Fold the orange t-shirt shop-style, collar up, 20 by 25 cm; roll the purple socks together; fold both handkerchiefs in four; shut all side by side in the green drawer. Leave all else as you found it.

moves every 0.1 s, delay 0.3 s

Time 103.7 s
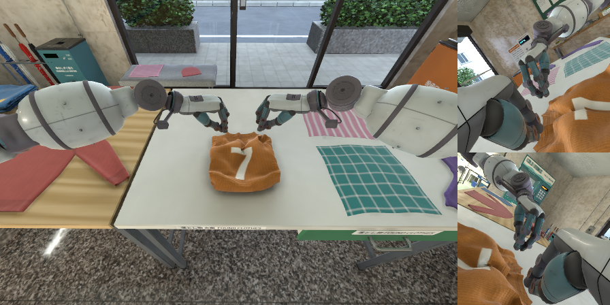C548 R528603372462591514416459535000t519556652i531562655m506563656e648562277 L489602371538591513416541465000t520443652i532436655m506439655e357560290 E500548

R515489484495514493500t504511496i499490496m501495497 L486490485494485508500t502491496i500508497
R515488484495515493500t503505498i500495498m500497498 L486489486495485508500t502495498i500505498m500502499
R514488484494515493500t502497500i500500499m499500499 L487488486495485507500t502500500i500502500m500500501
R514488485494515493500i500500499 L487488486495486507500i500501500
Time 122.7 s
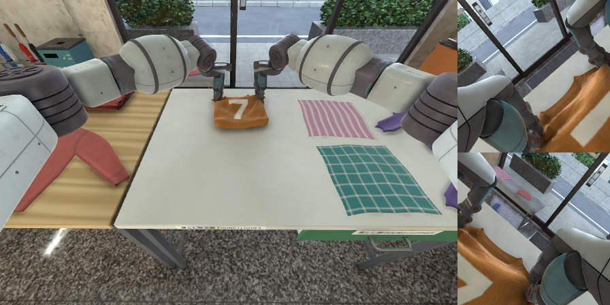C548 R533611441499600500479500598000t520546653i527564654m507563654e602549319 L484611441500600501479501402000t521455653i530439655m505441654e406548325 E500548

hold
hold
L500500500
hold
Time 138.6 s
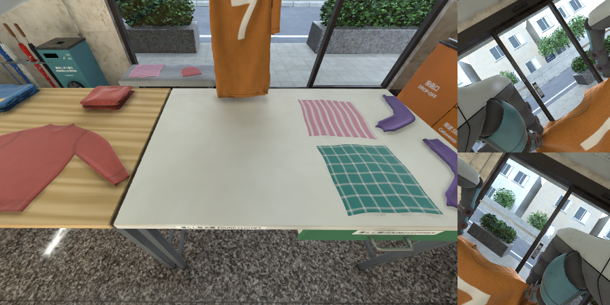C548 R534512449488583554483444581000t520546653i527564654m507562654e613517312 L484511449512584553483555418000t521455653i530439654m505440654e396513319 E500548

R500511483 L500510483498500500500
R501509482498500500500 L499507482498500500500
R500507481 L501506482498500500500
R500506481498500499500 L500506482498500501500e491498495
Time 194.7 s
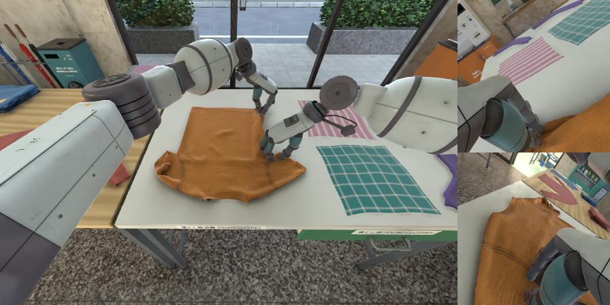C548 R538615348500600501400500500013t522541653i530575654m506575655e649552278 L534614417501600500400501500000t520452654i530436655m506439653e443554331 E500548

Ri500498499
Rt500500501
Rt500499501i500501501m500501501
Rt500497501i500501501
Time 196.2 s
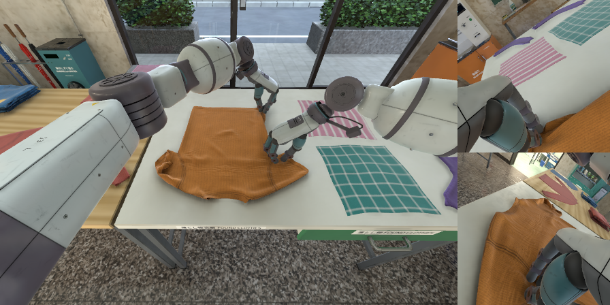C548 R541615346500600501400500500007t522544653i530572654m506571654e650552276 L535613419501600500400501500000t521451654i530436655m506439653e446554331 E500548

R504501499 L502498502
hold
hold
hold
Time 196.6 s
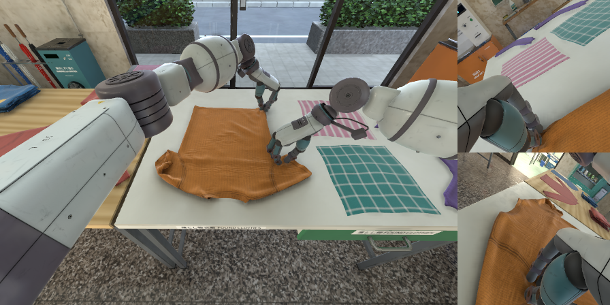C548 R543615345500600501400500500007t522544653i530573654m506571654e652552273 L537612420501600500400501500000t521451654i530436655m506439653e450553331 E500548

hold
R500496499
R501491499t500498500i500502500m500502500
R502486499t500495500i500505500m500505500
R503484497t500493500i500507500m500508500e503491497
R507486493t500493500m500507500
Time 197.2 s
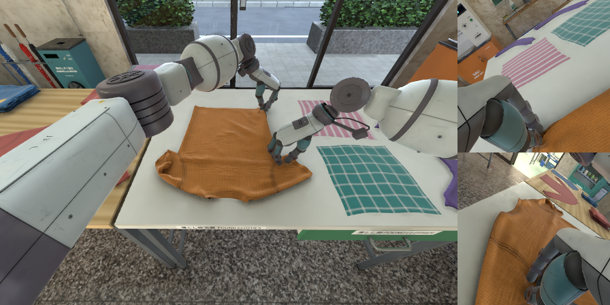C548 R544615344500600501400500500007t522544653i530573654m506571655e652552273 L537612420501600500400501500000t521451654i530436655m506439653e450552331 E500548

R512490490
R515496488
R516499487
R516502487
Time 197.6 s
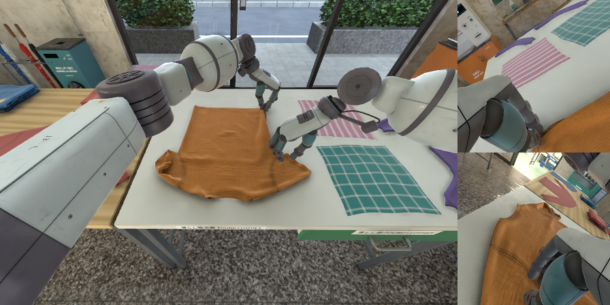C548 R545608343500600501400500500021t521538653i530579654m506579654e654548271 L537612420501600500400501500000t521451654i530436655m506439653e450552330 E500548

R515504488
R510508492
R506511496
R503512498
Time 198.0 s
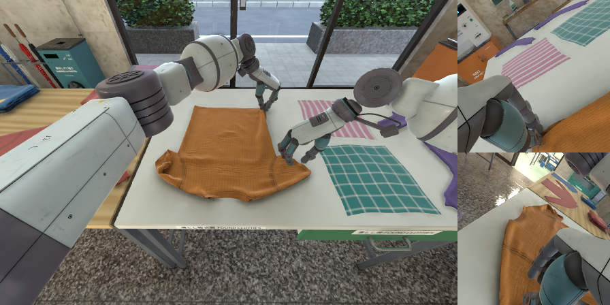C548 R552607337500600501400500500024t521536653i530580654m506580654e658547263 L537612420501600500400501500000t521451654i530436655m506439653e450552331 E500548

R501510500
R500506500
hold
hold
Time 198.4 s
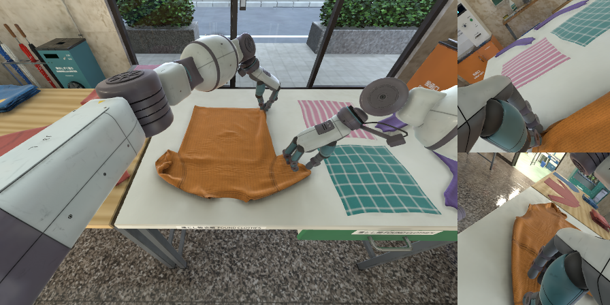C548 R555612335500600501400500500024t521536653i530580654m506580654e660548259 L537612420501600500400501500000t521451654i530436655m506439653e450552331 E500548

hold
R500503500
R500506500
R499506500
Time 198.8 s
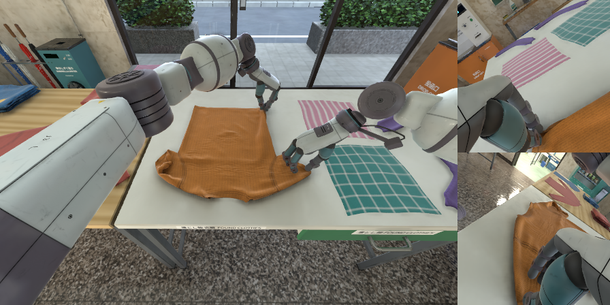C548 R555613335500600501400500500024t521536653i530580654m506580654e659549259 L537612420501600500400501500000t521451654i530436655m506439653e450552331 E500548

R499505500
R500503500
hold
Rt500501501i500501501
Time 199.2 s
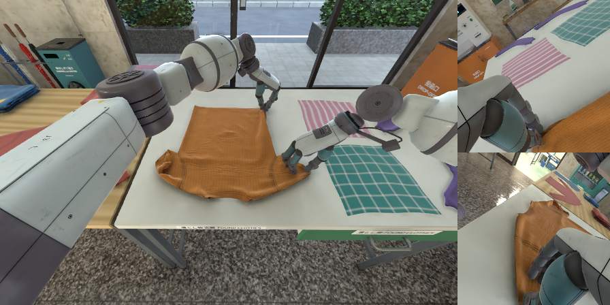C548 R555615335500600501400500500024t521535653i530579654m506580654e659549259 L537612420501600500400501500000t521451654i530436655m506439653e450552331 E500548

Ri500502501
Ri500500501m500499500
R499503500t500504500i500497500m500495500
R498503500t500506500i500495500
R497503500t500506500i500494500m500495500e499497503
R497503501t500506500i500495500m500495500
R497503500t500506500i500494500m500495500
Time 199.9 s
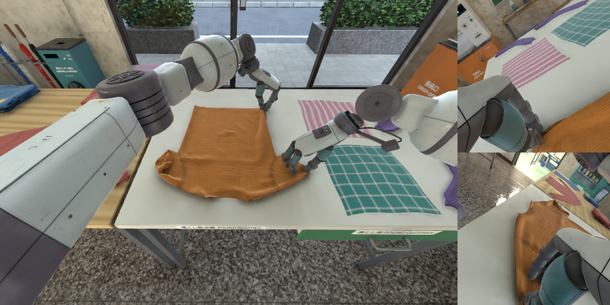C548 R555615335500600501400500500020t521537654i530578655m506577654e659550260 L537612420501600500400501500000t521451654i530436655m506439653e450552331 E500548

R497503500t500506500i500494500m500495500
R498503500t501506500i500495500m500495500
R498503500t501506500i500494500m500495500
Rt500506500i500494500m500495500
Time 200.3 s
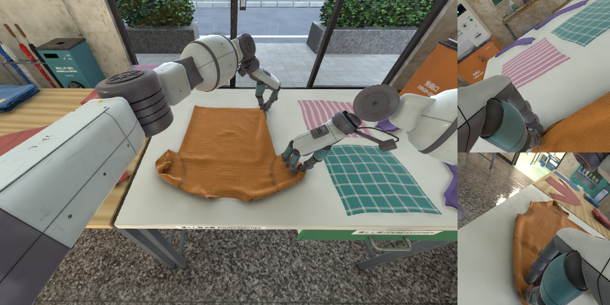C548 R553615335500600501400500500006t521544654i530570655m506571654e659549261 L537612420501600500400501500000t521451654i530436655m506439653e450552331 E500548

Rt500507499i500494499m500495500
Rt500503499m500495500
Rt501510497i500492498m500498499
Rt503523492i499484494m500495497
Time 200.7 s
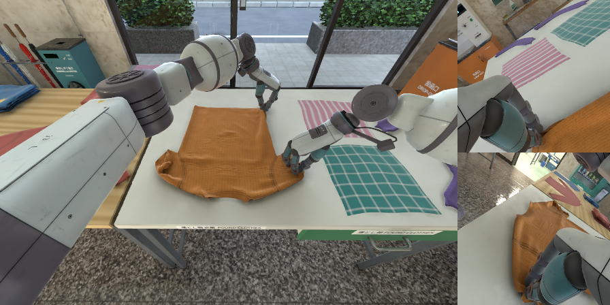C548 R552615335500600501400500500000t521548655i530565656m506565655e659549262 L537612420501600500400501500000t521451654i530436655m506439653e450552331 E500548

Rt504534486i498477490m501492495
R500503500t505536484i498478490m501490494
hold
Ri497480490m501489494
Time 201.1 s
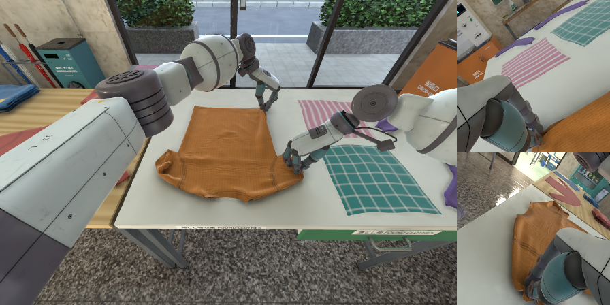C548 R552615335500600501400500500000t520550654i530560654m505564655e659549261 L537612420501600500400501500000t521451654i530436655m506439653e450552331 E500548

hold
R499499500 L500499500
R497495500 L499498500
R496491500 L498496500
R495487500 L497494500
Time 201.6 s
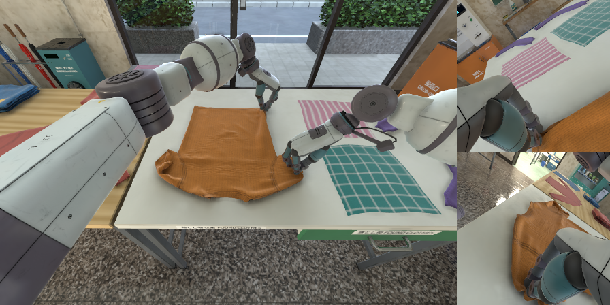C548 R552615335500600501400500500000t520552654i530560654m506564654e659549262 L537612420501600500400501500000t521451654i530436655m506439653e450552331 E500548

R494485500 L497493500
R493484500 L497493500
R491484500 L496494500
R490485499 L495494500
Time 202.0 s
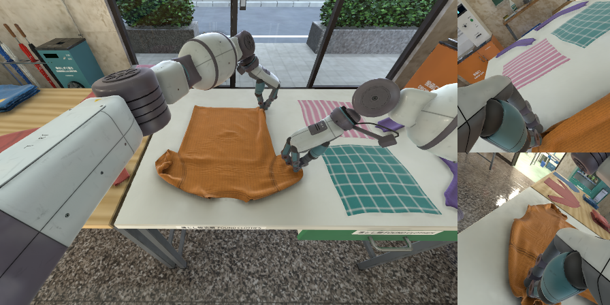C548 R550610335500600501400500500000t520552654i530561654m506564655e658548262 L536610420501600500400501500000t521451654i530436655m506439653e449552331 E500548

R490486499 L494495500
R489487500 L494495500e493495500
R488488500 L494495500e493495500
R487489500 L494495500e493495500
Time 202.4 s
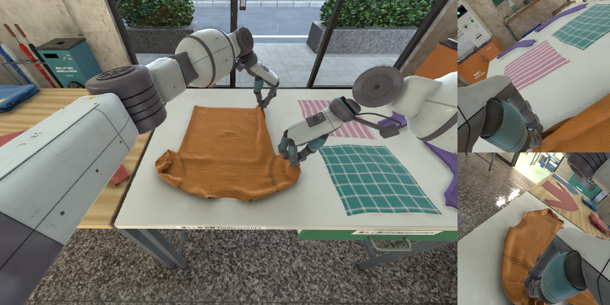C548 R547604334500600501400500500000t520552654i530561654m506564655e657547265 L534607420501600500400501500000t521451654i530436655m506439653e447551331 E500548

R486489500 L494497500e494499500
R486489500 L493497500e493499500
R486490499 L493497500
R486490500 L493496500
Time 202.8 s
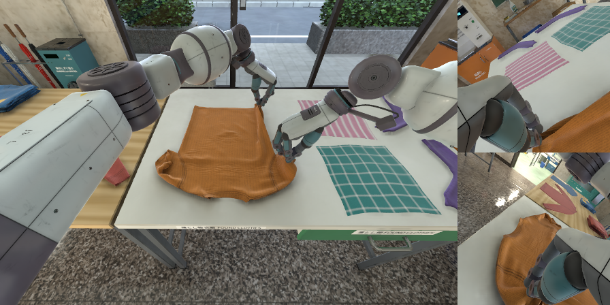C548 R541599335500600501400500500000t520552654i530561654m506564655e655546268 L531605420501600500400501500000t521451654i530436655m506439653e444549331 E500548

R486491500e494495511 L494496500
R485491500e494494511 L493497500
R485491499 L493497500
R485491500 L493496500
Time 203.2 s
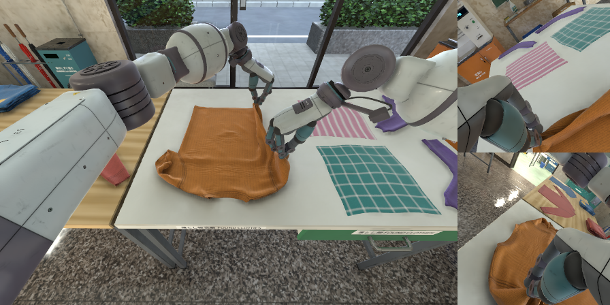C548 R535594335500600501400500500000t520552654i530561654m506564655e653545273 L528604420501600500400501500000t521451654i530436655m506439653e441548331 E500548

R485491500 L493496500
R486491500 L493497500
R487491499 L494497500
R487492499500500501500 L495497500
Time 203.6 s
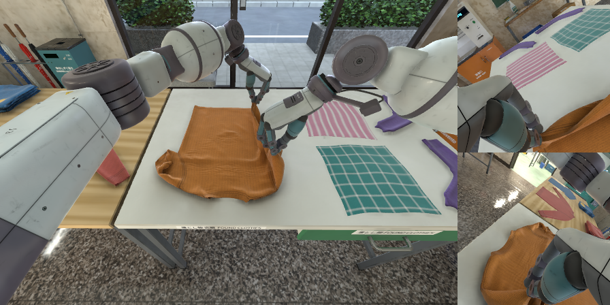C548 R529590334500600501400500500000t520552654i530561654m506564655e650543278 L525602420501600500400501500000t521451654i530436655m506439653e438548331 E500548

R490494500 L496497500
R493496501 L496499500
R496497500 L498499500
hold
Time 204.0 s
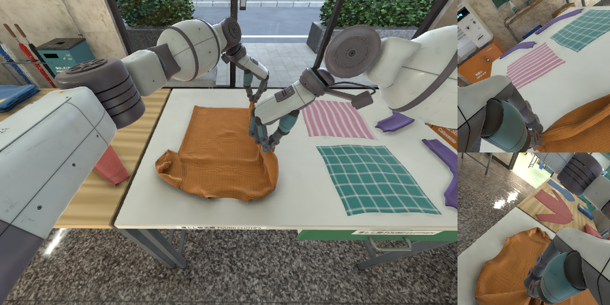C548 R523587334500600501400500500000t520552654i530561654m506565655e647542282 L523601420501600500400501500000t521451654i530436655m506439653e436547331 E500548

R500500500
hold
hold
hold
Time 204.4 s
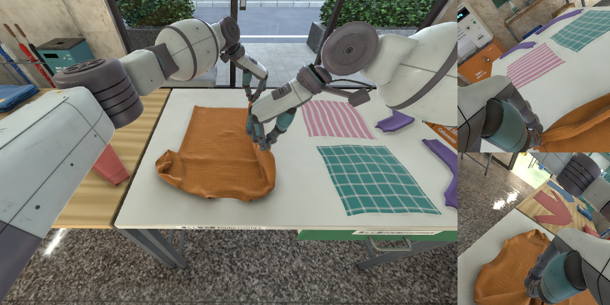C548 R522586334499600501400499500000t520552654i530561654m506565655e646542284 L522600420501600500400501500000t521451654i530436655m506439653e435547331 E500548

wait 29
R497500500 L499500500
R493501500 L497501500
R489502500e492497509 L495501501
R487502500 L494501501
R485501499500500500500 L494500500
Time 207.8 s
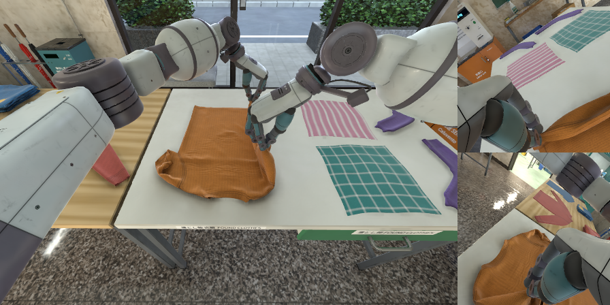C548 R521586334499600501400499500000t520552654i530561654m506565655e645542284 L522600420501600500400501500000t521451654i530436655m506439653e435547331 E500548

R485503499 L494501499
R485503500 L493501500
R485503500 L493502500
R485503499 L494502500
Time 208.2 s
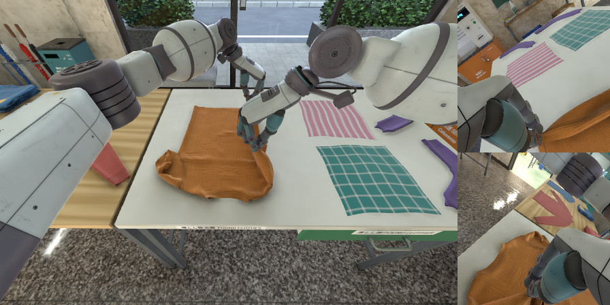C548 R515587334500600500400500500000t520552654i530561654m506565655e642542288 L520601420501600500400501500000t521451654i530436655m506439653e433548331 E500548

R485504499 L494502500
R485506499e491499510 L494502500
R486507499 L494502500
R487507500 L494502500
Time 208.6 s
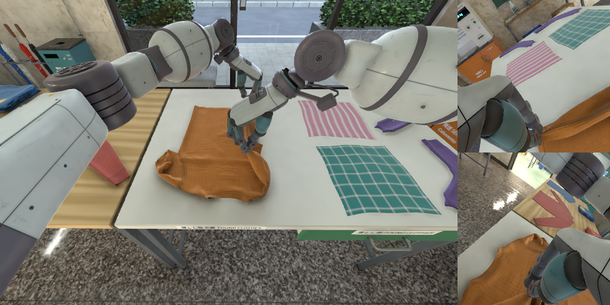C548 R509588334500600500400500500000t520552654i530561654m506565655e638543293 L517602420501600500400501500000t521451654i530436655m506439653e431548330 E500548

R488508500 L494502500
R488509499 L495504500e496499499
R488510499 L495504500
R489510500 L495504500
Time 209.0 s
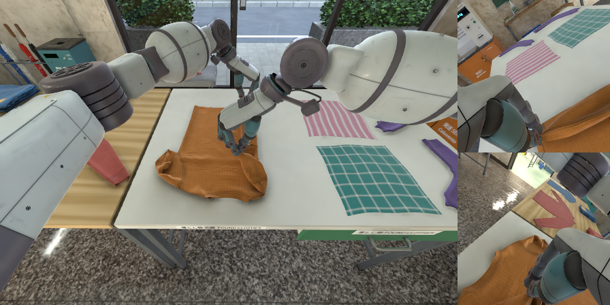C548 R503591334500600500400500500000t520552654i530561654m506564655e634543297 L514602420501600500400501500000t521451654i530436655m506439653e429549330 E500548

R489511500 L495505500
R489511500 L495504500
R490511499 L495504500
R491510499 L496504500
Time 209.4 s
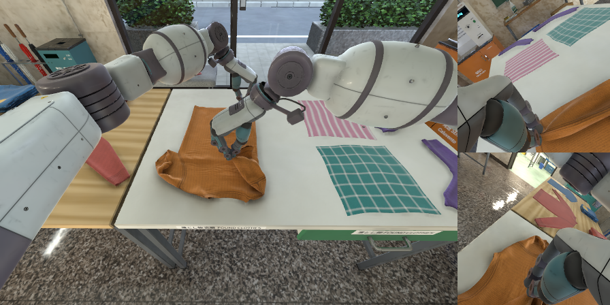C548 R498596334500600500400500500000t520552654i530561654m506565655e631545300 L512604420501600500400501500000t521451654i530436655m506439653e427549330 E500548

R491509500 L496503500
R493508500 L497502500
R495506500 L497502500
hold
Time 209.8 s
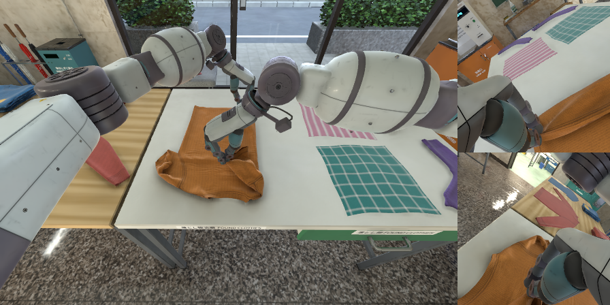C548 R493600333500600500400500500000t520552654i530561654m506565655e628548303 L510606420501600500400501500000t521451654i530436655m506439653e425551329 E500548

hold
hold
hold
hold
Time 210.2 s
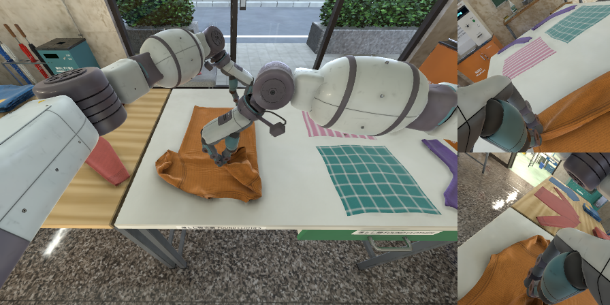C548 R492602333500600500400500500000t520552654i530561654m506565655e626549304 L509607420501600500400501500000t521451654i530436655m506439653e424551329 E500548

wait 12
R498502500 L499501500
R496505499 L498502500
R495508499e496500503 L497504501
R494510499 L496505501
R494511500 L496505500
R494511499 L496505500
